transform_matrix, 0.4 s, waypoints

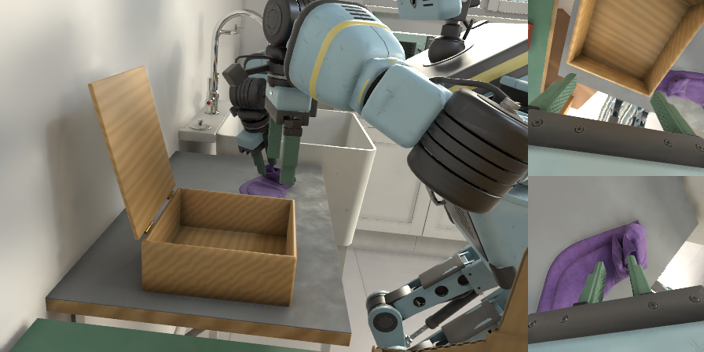R 490 -81 54, -24 -36 -90, -51 -74 43, 32. L 455 304 192, 0 0 -100, 22 -98 0, 109. Base. Camera 449 946 404, 4 -94 -35, -99 -8 9
right matrix: 0.826 -0.510 -0.239 0.490 -0.563 -0.745 -0.358 -0.081 0.005 0.431 -0.902 0.054; gripper: 0.032
left matrix: 0.976 0.219 -0.001 0.455 0.219 -0.976 0.001 0.304 -0.001 -0.001 -1.000 0.192; gripper: 0.109
base: 0.000 0.000 0.000

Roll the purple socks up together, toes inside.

right matrix: 0.827 -0.561 -0.025 0.480 -0.562 -0.826 -0.047 -0.096 0.006 0.053 -0.999 0.075; gripper: 0.045
left matrix: 0.976 0.219 -0.001 0.455 0.219 -0.976 0.002 0.302 -0.001 -0.002 -1.000 0.192
